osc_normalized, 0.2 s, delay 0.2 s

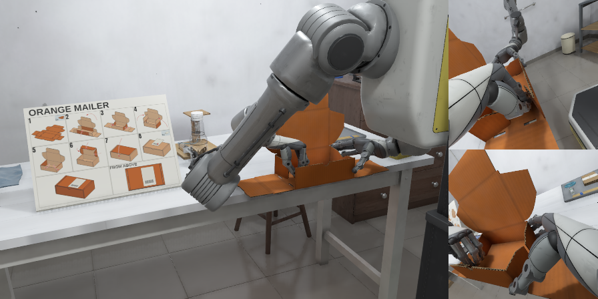R 478 -94 790, 1 89 -45, 100 1 3, 104, tips 8 -13 131, 26 132 124, 8 130 126, -13 119 129. L 445 77 783, -23 -21 -95, -5 98 -20, 0, tips 17 -41 134, 25 -51 135, 6 -53 135, -11 -55 131. Base. Camera -555 670 1263, 89 -31 -32, -34 -94 -3

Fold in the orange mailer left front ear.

[0.000, 0.000, 0.000, 0.000, 0.000, 0.000, -1.00, -0.006, 0.000, 0.000, 0.000, 0.000, 0.000, 0.000, 0.000, 0.000, 0.000, -0.018, 0.007, 0.000, 0.000, 0.000, 0.000, 0.000, 0.000, 1.00, 0.000, 0.000, 0.000, 0.000, 0.000, 0.000, 0.000, 0.000, 0.000, 0.000, 0.000, 0.000, 0.000, 0.000, 0.000]
